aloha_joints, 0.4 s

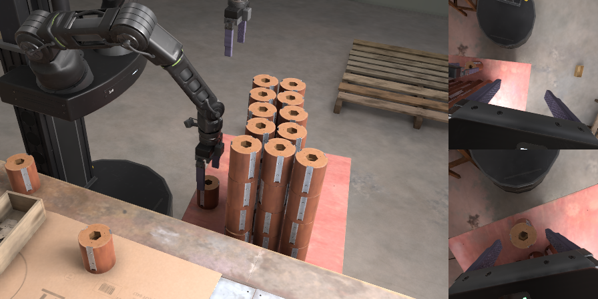R joints -4 68 5 92 -50 33 52, 505 -62 122, 0 0 -100, 0 100 0, 110. L joints -6 11 -12 114 -22 56 6, 449 279 423, 0 0 -100, 0 100 0, 110. Torso joints 532. Camera 938 -1107 1101, -27 74 -61, 93 37 4
[-0.099, 0.185, -0.205, 1.983, -0.379, 0.975, 0.112, 1.00, -0.070, 1.184, 0.090, 1.607, -0.877, 0.572, 0.905, 1.00, 0.532]

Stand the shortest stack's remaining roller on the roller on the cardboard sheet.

[-0.098, 0.186, -0.205, 1.983, -0.379, 0.974, 0.112, 1.00, -0.058, 1.271, 0.074, 1.538, -0.895, 0.548, 0.904, 1.00, 0.532]
